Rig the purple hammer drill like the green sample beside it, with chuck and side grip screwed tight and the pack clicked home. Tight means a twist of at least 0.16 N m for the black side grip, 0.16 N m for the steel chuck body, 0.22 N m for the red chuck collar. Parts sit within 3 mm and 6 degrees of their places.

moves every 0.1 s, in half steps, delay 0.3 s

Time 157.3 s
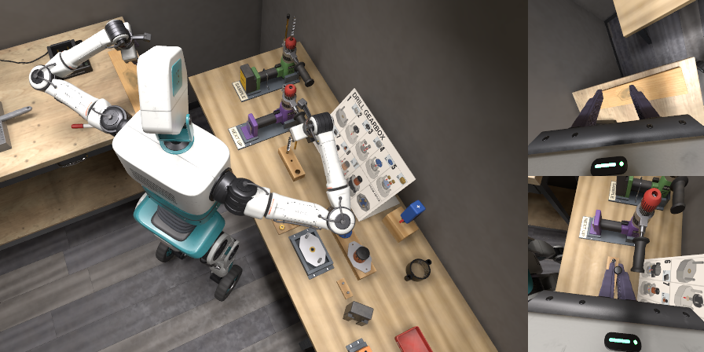C564 R540821449483590540591499541007e567797358 L384818532498590544521543412062e322787474

R521446594503514491500e492448586
R511448598505514492500e483452587 Le498492497
R500450598505514497500e478450579
R485450598506512501500e471448573
R474448596508512505500e464450576
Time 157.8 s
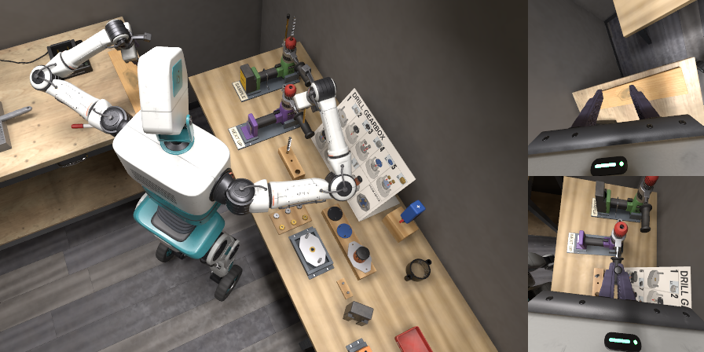C564 R545802468493591542594492533007e567788384 L384818532498590544521543412062e322787474

R462450592507510507500
R454458590507508510500
R451490582505508511500
R455528567505508511500
R472560545
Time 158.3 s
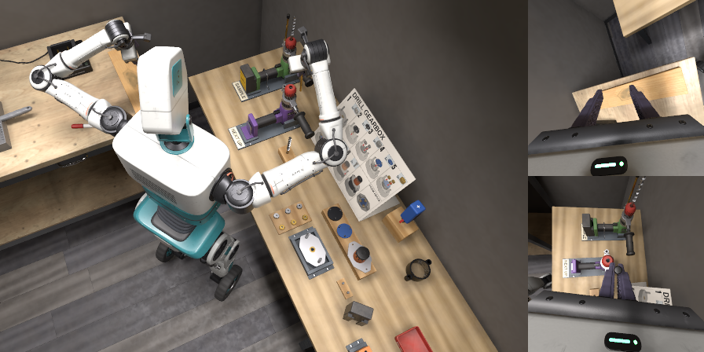C564 R540788494496589545597493522007e558774406 L384818532498590544521543412062e322787474

R486574523503502505500
R495572510
R498560504
R499536503
hold
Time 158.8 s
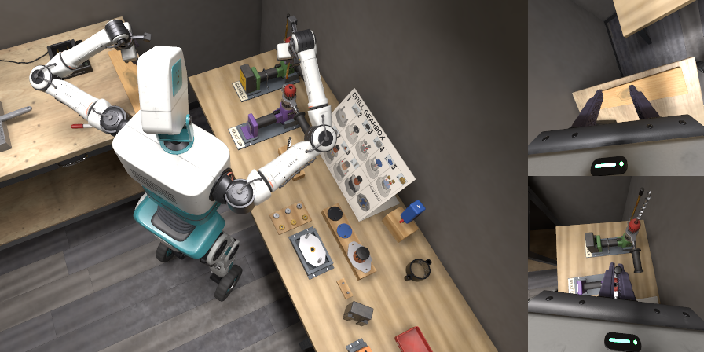C564 R531798509492587548599501516007e553780415 L384818532498590544521543412062e322787474

hold
hold
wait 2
R500504500
R500508500497500499500
R501512502
